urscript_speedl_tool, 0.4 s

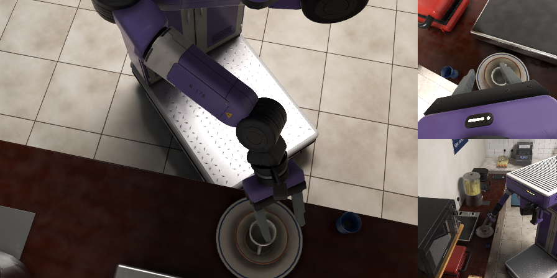R 154 886 122, 24 79 -56, -92 -1 -40, 68. Camera 1005, 0 94 34, 100 0 0

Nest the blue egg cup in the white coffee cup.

speedl(in_tool([0.044, -0.172, 0.025, 0.42, -0.01, -0.53]), a=5)
rq_move(98)
